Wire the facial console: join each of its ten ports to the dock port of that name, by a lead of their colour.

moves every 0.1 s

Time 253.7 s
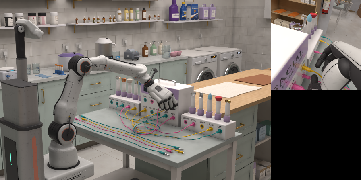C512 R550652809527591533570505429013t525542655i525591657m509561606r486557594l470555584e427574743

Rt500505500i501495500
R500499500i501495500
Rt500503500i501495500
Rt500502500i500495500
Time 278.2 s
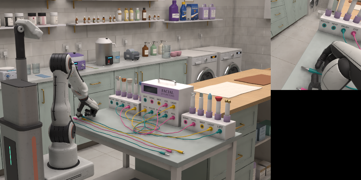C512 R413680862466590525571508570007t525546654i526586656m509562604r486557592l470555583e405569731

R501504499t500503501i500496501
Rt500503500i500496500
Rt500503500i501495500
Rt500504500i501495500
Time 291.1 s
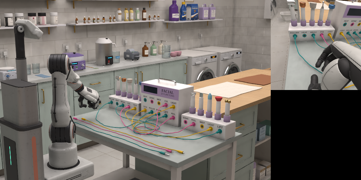C512 R422663858483589542596505528013t524542655i525591656m509562605r486557594l469555584e404568721

R489501471499482497500
R489503472499481497500
R488509477500483498500
R487515483500486498500
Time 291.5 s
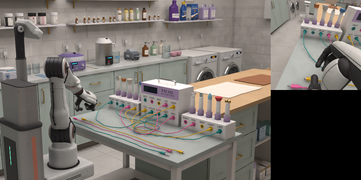C512 R417665846477590536585501553013t524542655i525591656m509562605r486557594l469555584e403570705

R489518491500491499500
R492518499500496500500
R496512502
hold
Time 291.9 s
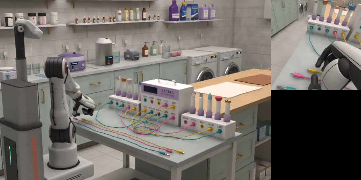C512 R413672844475591534580500560013t524542655i525591656m509562605r486557594l469555584e403570706

hold
hold
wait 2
R501500500
hold
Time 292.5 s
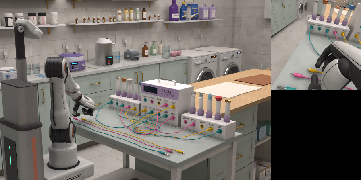C512 R413672844475591534580500560013t524542655i525591656m509562605r486557594l469555584e403570706

R501500500
hold
hold
R504504503t500504500i500496500
R508509506499500501500t500502499i500498499m500500499r500500499
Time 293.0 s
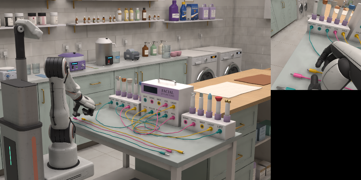C512 R414673845475591534580500560012t524543655i525590656m509562605r486557594l469555584e403570708

R509513507499501501500t500501500i500498500m499500500r500499500
R508513506i500499500
R505513503t501503499i501496499m500500497r500500498l501500498
R503512501t500503500i500496500m500500501r500501500l501500500
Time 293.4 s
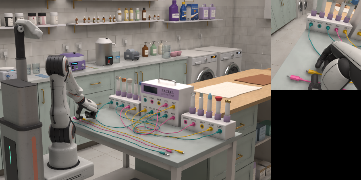C512 R417679848474591533580501559008t524545654i525588656m508562604r486557593l470555584e403569715

R501508500t500504500i500496500m500500501
R500504499t500503501i500496501r500500501
R500501499t500503500i500495500
Rt500503500i501495500
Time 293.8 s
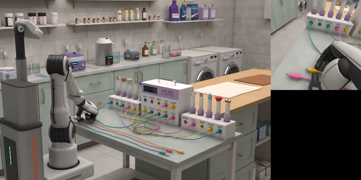C512 R417682848474591534580501559002t525549655i525583657m509561605r486557594l470555584e403569717

Rt500503500i501495500
Rt500504500i501495500
Rt500500499i500498499
Rt500505498i500495497m500501498r500500498l500500498
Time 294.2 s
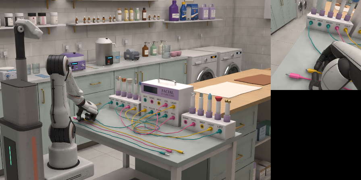C512 R417682848474591534581501559000t525551655i526580657m509561605r486557594l470555584e403569717

Rt500508496i501491495m500500495r500500496l500500496
Rt501510496i502491495r500500496l501501496
Rm500500495r500500496l501501496
R501493499m500500496r500500496l501501496
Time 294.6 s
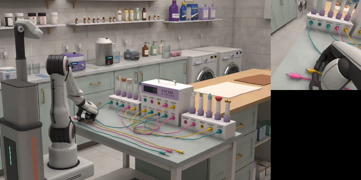C512 R417682848475591534581501559000t525551654i527578656m509562599r486557589l470556580e403569717

R502485498m500500496r499500496
R504475497500502500500i501492496m500500496r499501496l500501497
R506468495500504500500m500500496r500501496l500501497
R508463490500509499500m500500496r500501496l500501497
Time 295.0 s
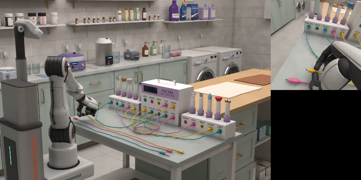C512 R418672847476591534582501557000t525551655i527578656m509562594r486557584l470558575e403569710

R511460486500514499500m500501496r500501497l500501497
R514461485499517499500
R515463485499518498500m500502498r499502498l500501499
R517466485499519498500
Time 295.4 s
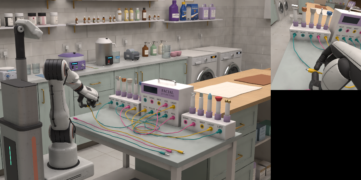C512 R424656841486591539593499536000t525551655i527578656m509563590r486559580l469559573e404572700

R520468485499519498500
R527472486499519498500r500502499
R532477487500519498500
R539485488500519498500
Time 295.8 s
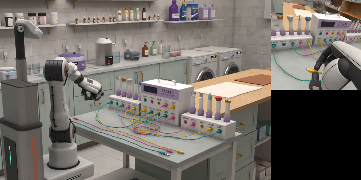C512 R434645835498591541599497512000t525551655i527578656m509564589r486560579l469559572e404572698

R546491489499519498500
R551498491499518498500
R554502493499516497500
R555505493499516497500
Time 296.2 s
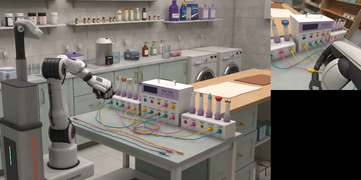C512 R454642831509591539599496486000t525551655i527578656m509564589r486561579l469559572e401570705

R554505493500516497500
R554505493500516497500
R554505493500516497500
R554505493500515497500
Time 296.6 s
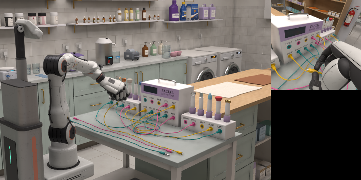C512 R480644827521591535592494462000t525551655i527578656m509564589r486561579l469559572e401569717

R554505493500515497500
R554505493500516497500
R555506493500516497500
R555506493500515497500
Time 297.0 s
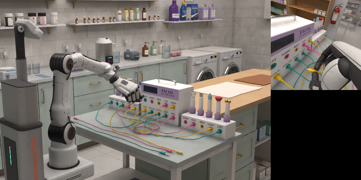C512 R503646824530591529582492443000t525551655i527578656m509564589r486561579l469559572e407569731

R553506495500514497500
R546507501500512498500
R538509508500508498500
R528510511
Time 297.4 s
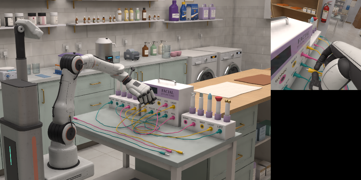C512 R521649824535591524572491431000t525551655i527578656m509564589r486561579l469559572e418572745

R518508511
R508504507500501498500
R503501502
hold
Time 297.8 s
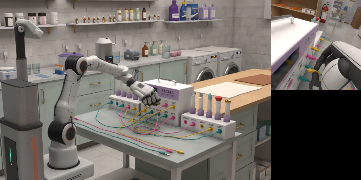C512 R528652828536590523570490429000t525551655i527578656m509564589r486561579l469559572e422574750

hold
hold
hold
R499499499
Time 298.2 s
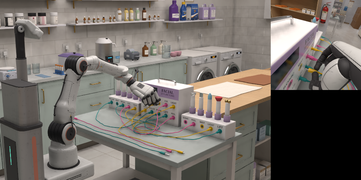C512 R528652828537590523570489429000t525551655i527578656m509564589r486561579l469559572e421574750

R498499499
hold
hold
hold
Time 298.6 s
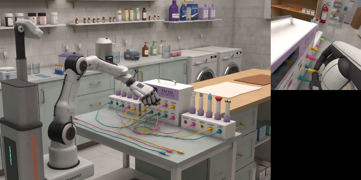C512 R528652828537590523570489429000t525551655i527578656m509564589r486561579l469559572e421574750

R501499500500503501500
R502500501499506501500
R503500503499507501500
R502500503499506501500
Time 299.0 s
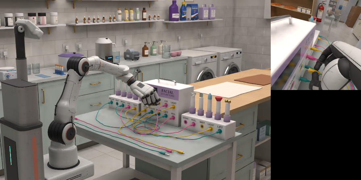C512 R529652829537591519564490424000t525551655i527578656m509564589r486561579l469559572e423576754

R502500501
R502500501500501500500
R503499502
R504499504
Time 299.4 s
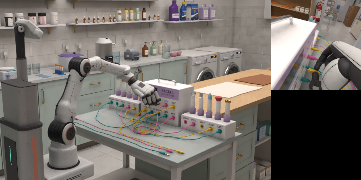C512 R529653830537591518562489423000t525551655i527578656m509564589r486561579l469559572e425577756

R504499503
R504498502
R503498502
R503499502
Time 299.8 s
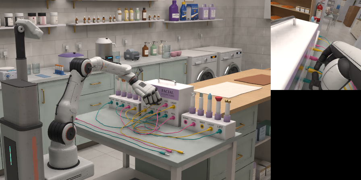C512 R531652832537591518563489423000t525551655i527578656m509564589r486561579l469559572e426578758

R503500503
R504499503
hold
hold
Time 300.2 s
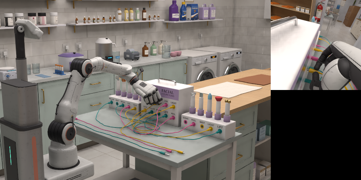C512 R532652832537591518562489423000t523552654i527578656m509564589r486561579l469559572e427579759

hold
R502499501t503511496i502490495
R502499501t504516492i503484491m500500501r500500501
R503499502t504518491i503483490
R504499503i503482490m501500500r499500500
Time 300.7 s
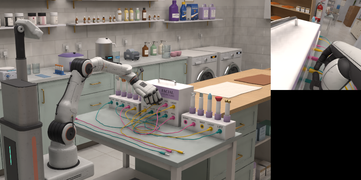C512 R532652833537591518562490423000t523552654i526578656m509564590r486561580l469559572e428579759

Rm500500499
Rt505518491
hold
hold
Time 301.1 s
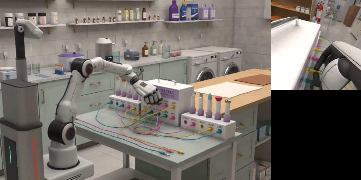C512 R533652833537591518562489423000t522552654i526578657m509564589r485561580l469559572e428579760

R501499500t503512495i502488494
R500499498t501503499i501497499
Rt500499500i500501500
Rt500498500i500502500
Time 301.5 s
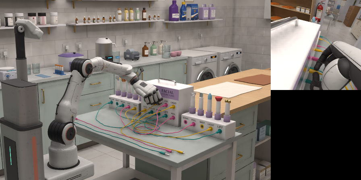C512 R533652833538591518563489423000t522551655i526579657m509564589r485561580l469559572e428579759

Rt500498500
R498500498t500497500i499503500
R494500494t501494500i499508500m500499504r500499502l500499502
R489499491t502505500i500496500m500498517r501496514l501496512
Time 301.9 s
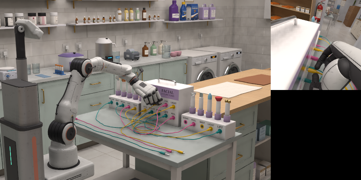C512 R531653831537591518563489423006t523547655i525585657m509563592r485560582l468558574e427579759

R489499491i501495500
R492499493m500500510r500499509
Rt501504500i501494499
R499499498t500503500
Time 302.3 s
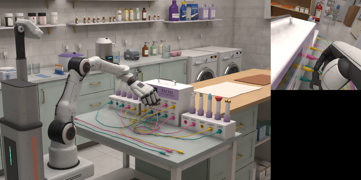C512 R529653829538591518563489423000t524555655i527576657m509562605r486557594l469555584e425577756

Rt500503500
Rt500504500
Rt500501499i500498499
Rt501504497i501494497m500500497r500500497l501501497
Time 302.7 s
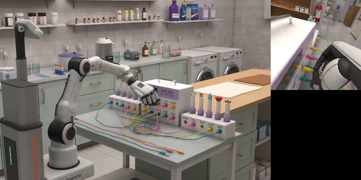C512 R529653829537591518563489423000t524556655i527575657m509562605r486557594l469555584e425577756

R502498501t501507495i501491495m500499495r500500496l501501496
R504497503t502508495i502491495r500500496
R506497505t502509496m500500495r500500496l501501496
R506498505m500500495r500500496
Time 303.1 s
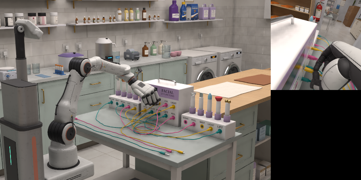C512 R530652830537591517562490422000t523555655i527575657m509561599r486557588l470557579e426578757

R507497507m500500496r500501496l501501497
R509498508m500500496r500501496l500501497
R507499506i501490494m500500496r500501496l500501497
Rm500500496r500501496l500501497
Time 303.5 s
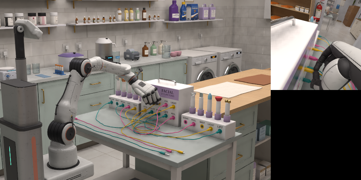C512 R531652831537591518562490422000t523556655i526576657m509561593r486558583l470558575e426578758

Rm500501496l500501497
Rr499502498
R505500505t502507497i502492496m500501499
R501501501t501502499i501497499m500500501r500500501l500500501
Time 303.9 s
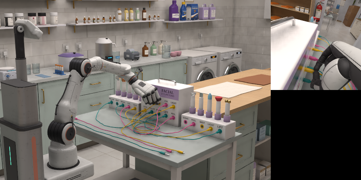C512 R531652831538591518562490422000t523556655i526576657m509562590r486560581l469559573e426578758

R498501497t500499500i500501500m500499502r501499501
R497501496t500498500
R496499496t499497500i499503500
R494490494t500497500
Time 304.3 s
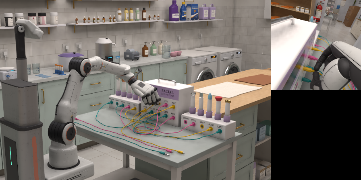C512 R529652830537591518563489423000t523553655i526578657m509561592r487559582l469559574e425577757

R492481489500501500500t500494500i499507500m500500503r500499502l500499502
R493478478500504500500t501490500i499511499m500500507r499500505
R497481468501508500500t501490500i499511499m500500505r499499505l501497505
R504493458501514500500t501494500m500500503l501499504
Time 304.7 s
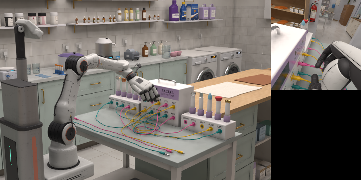C512 R527643820540590516556490417011t524543655i525590656m509561598r486558587l469557578e422574751

R510504452501518500500t501498500m499500507r500500503
R513510449501519500500r500500503l500500502
R514510448501520500500m500501505r500500503l500500502
R514510448501520500500m500501502r500500503l500500502
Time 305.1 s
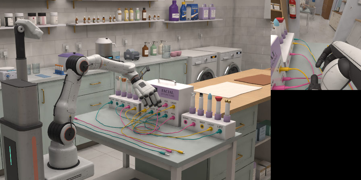C512 R533647798543590506531492405013t524542655i525591656m509561604r486558590l469557581e423574747

R515511448501520500500r500500503l501500502
R514510448501520500500r500500503l501500502
R514510448501521500500
R514510449500520499500l500499502
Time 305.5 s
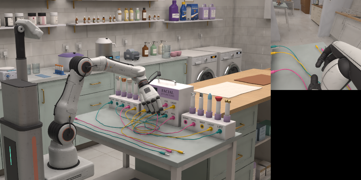C512 R539652775543590496502495400013t524542655i525591656m509562605r486558593l470557583e428574745

R514510449500520499500
R514510448501520500500
R515510448501520500500
R514510449501520500500l501500500
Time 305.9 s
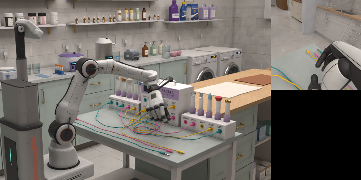C512 R545656753541590486473497404013t524542655i525591656m509562605r486557594l469556584e436577744

R514510450501520499500
R514510449501520499500
R514510448500520500500
R514510448500519500500
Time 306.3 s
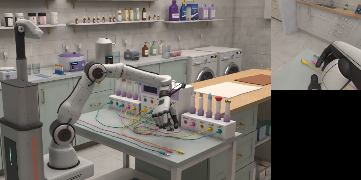C512 R550660733536590477448499414013t524542655i525591656m509562605r486558594l470556584e447581741

R514512452501518499500
R513517460501514499500
R511521470500509500500
R509520482499505500500
